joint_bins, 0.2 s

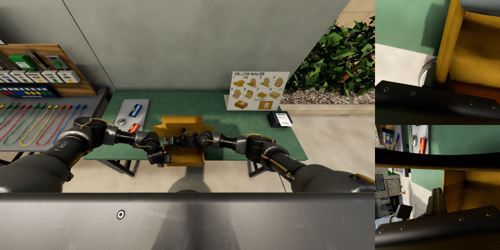R joints 42 10 -86 78 -18 -13 112, 462 140 103, 20 79 -57, 24 -61 -76, 0. L joints 56 22 -111 99 -56 -46 -20, 376 149 20, 18 0 -98, -1 -100 0, 10. Torso joints 907. Base. Head 0 56. Camera 121 0 810, 56 0 -83, 0 -100 0

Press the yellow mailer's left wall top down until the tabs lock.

128 128 128 128 128 128 128 1 128 128 128 128 128 128 128 16 128 128 128 128 128 128
